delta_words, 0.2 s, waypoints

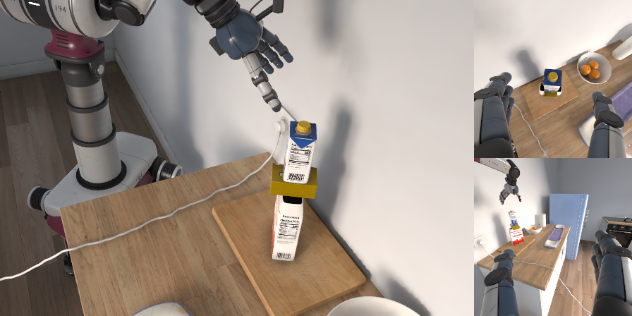R -603 477 943, 69 7 -72, -71 -10 -69, 126, tips 0 -75 145, 23 74 147, 0 74 147, -23 74 147. L 93 432 727, 64 77 -7, -10 0 -99, 126, tips 0 75 145, 23 -73 146, 0 -74 146, -23 -74 146. Camera 1812, 3 65 76, 100 -5 0

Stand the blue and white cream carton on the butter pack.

R right 0 L left 6 up 33 away 1 tipaway 0t500500500i500500500m500500500r500500500
